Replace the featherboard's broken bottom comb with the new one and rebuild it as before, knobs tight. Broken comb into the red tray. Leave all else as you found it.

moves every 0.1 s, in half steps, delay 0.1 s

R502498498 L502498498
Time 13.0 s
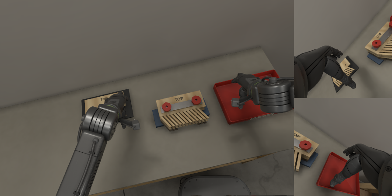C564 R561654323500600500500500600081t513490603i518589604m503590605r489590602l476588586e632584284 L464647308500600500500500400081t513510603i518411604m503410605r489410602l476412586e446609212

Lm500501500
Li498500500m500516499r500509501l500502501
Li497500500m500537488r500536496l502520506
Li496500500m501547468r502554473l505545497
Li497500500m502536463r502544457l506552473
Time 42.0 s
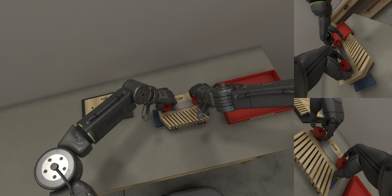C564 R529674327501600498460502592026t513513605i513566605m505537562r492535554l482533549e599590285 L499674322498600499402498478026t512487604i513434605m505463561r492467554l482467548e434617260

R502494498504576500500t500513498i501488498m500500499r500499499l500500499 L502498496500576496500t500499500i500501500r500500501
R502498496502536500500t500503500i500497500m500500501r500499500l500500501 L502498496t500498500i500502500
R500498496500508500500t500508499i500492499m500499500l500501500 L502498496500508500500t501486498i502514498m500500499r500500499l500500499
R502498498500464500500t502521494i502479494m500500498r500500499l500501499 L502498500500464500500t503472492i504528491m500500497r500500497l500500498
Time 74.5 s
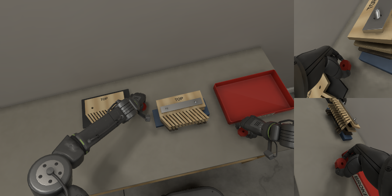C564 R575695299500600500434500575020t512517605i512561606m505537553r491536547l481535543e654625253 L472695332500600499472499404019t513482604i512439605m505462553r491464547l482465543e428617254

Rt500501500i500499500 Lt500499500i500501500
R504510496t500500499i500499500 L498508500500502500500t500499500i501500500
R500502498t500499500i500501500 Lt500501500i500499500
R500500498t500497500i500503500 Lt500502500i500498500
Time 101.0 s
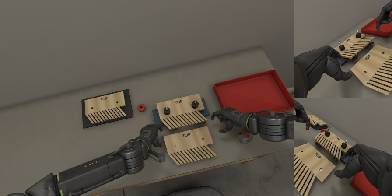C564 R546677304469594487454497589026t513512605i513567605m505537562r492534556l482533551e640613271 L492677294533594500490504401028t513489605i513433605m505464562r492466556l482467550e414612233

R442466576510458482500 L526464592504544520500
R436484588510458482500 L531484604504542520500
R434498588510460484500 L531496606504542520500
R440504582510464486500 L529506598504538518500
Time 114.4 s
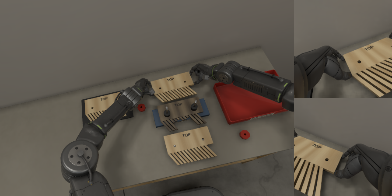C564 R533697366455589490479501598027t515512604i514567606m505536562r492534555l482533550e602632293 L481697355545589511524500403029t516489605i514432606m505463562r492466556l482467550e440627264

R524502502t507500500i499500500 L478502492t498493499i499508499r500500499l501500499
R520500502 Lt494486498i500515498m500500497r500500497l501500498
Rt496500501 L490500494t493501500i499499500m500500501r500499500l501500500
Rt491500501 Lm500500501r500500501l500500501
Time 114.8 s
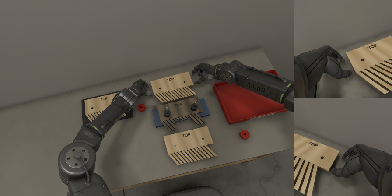C564 R536697367454588490479501598027t524512604i513567606m505536562r492534555l482533550e604633292 L478697354545588511524500403015t515480604i513442604m505463561r492466554l482467549e438628263

Rt490500500 Ll500500501
Li500497500
hold
R500496496 L500496496
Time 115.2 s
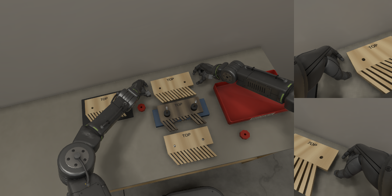C564 R536697367454588490479501598027t513512604i513567606m505536562r492534555l482533550e604633292 L478697354545588511525500403027t513488605i512434605m505463562r492467556l482467550e437628263

R500486496502496498500 L500488496502504502500
R498474494504492496500 L502476496502510504500
R496456488506482492500 L508456492502520510500
R494442478508474488500 L514442484502530514500
R492436460510468486500 L524436468504538518500
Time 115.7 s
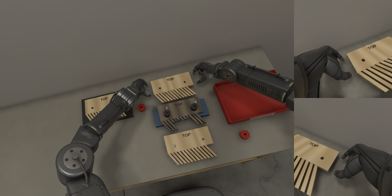C564 R536695367456589489475500597027t513512604i513567606m505536562r492534555l482533550e605632292 L478695354544589510520501402027t513488605i513434605m505463562r492467556l482467550e437626262

R488438440510464484500 L534438452504542518500
R484444424510462482500 L542444436504544520500
R482450412510460482500e530452490 L548450428502546520500e482462482
R481454406510458480500e528452488 L552454422502546522500
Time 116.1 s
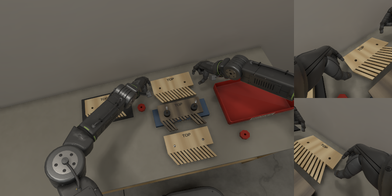C564 R535685360466593487458497591027t513512604i513567606m505536562r492534555l482533550e610626291 L482686348537593503499504400027t513488605i513434605m505463562r492467556l482467550e433621259

R479456402510458482500e524452488 L554456422502546522500
R481456402510458482500 L554456420504546522500
R479456402510460482500 L554456420502546520500
R481458406510460482500 L552458422502544520500
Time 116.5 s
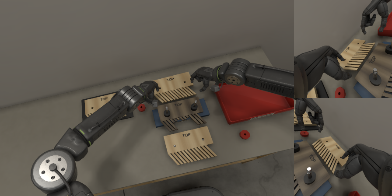C564 R532679346478597487439497579027t513512604i513567606m505536562r492534555l482533550e614618289 L490679336525597497475504403027t513488605i513434605m505463562r492467556l482467550e431614256

R482462410510464482500 L548460428502542518500
R486468426508470486500 L540468440502534516500
R490476444506478490500 L530476456502526512500
R494486466502486494500 L518486472
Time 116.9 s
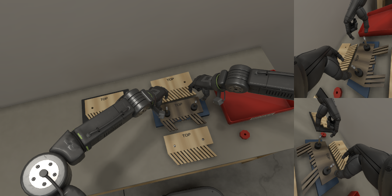C564 R530673332490599490425499566027t513512604i513567606m505536562r492534555l482533550e617613287 L497672325514599495453502412027t513488605i513434605m505463562r492467556l482467550e430610254

hold
hold
hold
hold
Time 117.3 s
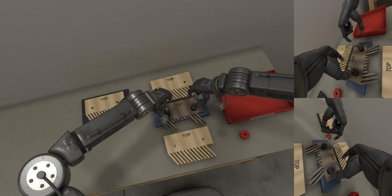C564 R529671328493599490421500561027t513512604i513567606m505536562r492534555l482533550e617611287 L499671322511599494448501415027t513488605i513434605m505463562r492467556l482467550e430609254

R500516498 L502516498
R500538498e492512506 L502538498e510512512
R500568498 L502570498498500500500
R500590498t500502500i500498500 L502590498t500498499
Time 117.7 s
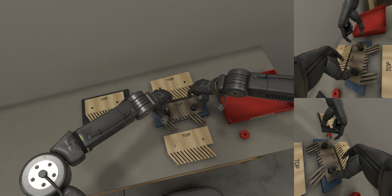C564 R529674328493599490421500561027t513512604i513567606m505536562r492534555l482533550e617612287 L499674322511599494448501415027t513488605i513434605m505463562r492467556l482467550e430609254

R500590498t500505500i500495499 L500592498i500501500
R500580498t500502500i500498500 L500580496t500496500i500503500
R500556498t500502500i500497500 L502556496t500497500
R502536496t500507499i500493499m500500499r500500499l500500499 L502534496t501492499i501508499m500500498r500500498l500500499
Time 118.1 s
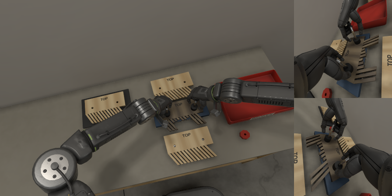C564 R529688328493599490421501561023t513514604i513564605m505536562r492534555l482533550e615618289 L499688322511599493448500415024t513485604i513435605m505463562r492467556l482467550e432615257

Rt500501500i500498500m500501500r499500500l501500500 L500518496t500499500i500502500m500501500r500499500l500499500
Rt499500500r500500501 L500508498t500494499i501506499m500500499r500500499l500500499
Rr500500501 Lt499503501i499498501m500500501r500500501l500500501
R500500498t500502500i500499500 Lt499500500i500501500
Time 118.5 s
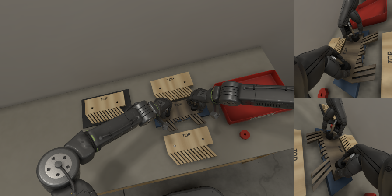C564 R529691328493599490421500561020t513517604i513561605m505537562r491534556l482533550e615621289 L499691322511599493448500415016t513480604i513441605m505463561r492466555l482467550e432618258

Rt500504499i500495499r500500499 Lt500497500i500503500l501500500
Rt500502500i499498500 Lt501489498i501511498m500500498r500500498l500500498
Rt500504500i500496500 Lt500500501i500499500m500500501r500499500l501500500
Rt501509499i501492498m500500498r500500498l500500498 Lt500497499i500503499m499500500
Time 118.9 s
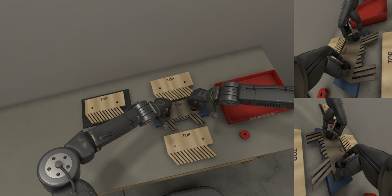C564 R529691328493599490421500561017t513519604i513559605m505537562r492534555l483533550e615621289 L499691322511599493448500415014t513479604i513442605m505463561r492466555l482467549e432618258

Rt501515497i502485496m500500497r500500497 Lt501491498i501509498m500500498r500500498l500500499
Rl500500498 Lt501486496i501514496l500500498
Rt501514496i502487496m500500497r500500498l500500498
Ri502487496r500500498 Lt501486497i502513497m500500497r500500498l501500498
